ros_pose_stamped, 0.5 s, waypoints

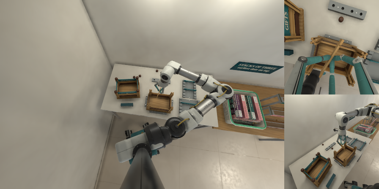R 371 -325 219, 2 1 -100, -68 -74 -2, 1, tips 0 -9 199, 3 4 199, -5 4 198. Base. Camera 32 -32 1135, 36 -12 -92, -34 -94 -1
pose: {position: {x: 0.3709, y: -0.3245, z: 0.2193}, orientation: {x: -0.932, y: 0.363, z: -0.007, w: 0.010}}
gripper: {position: 0.0013}
thumb: {thumb_x: 0.0000, thumb_y: -0.0093, thumb_z: 0.1991}
index: {index_x: 0.0034, index_y: 0.0043, index_z: 0.1989}
middle: {middle_x: -0.0048, middle_y: 0.0043, middle_z: 0.1983}
base: {forward: 0.0000, left: 0.0000, turn_left: 0.000}

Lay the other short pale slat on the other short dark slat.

pose: {position: {x: 0.3645, y: -0.2280, z: 0.2025}, orientation: {x: -0.970, y: 0.243, z: -0.005, w: 0.010}}
gripper: {position: 0.0136}
thumb: {thumb_x: 0.0000, thumb_y: 0.0075, thumb_z: 0.1927}
index: {index_x: -0.0149, index_y: -0.0087, index_z: 0.1892}
middle: {middle_x: 0.0130, middle_y: -0.0075, middle_z: 0.1898}
base: {forward: 0.0000, left: -0.0001, turn_left: 0.000}
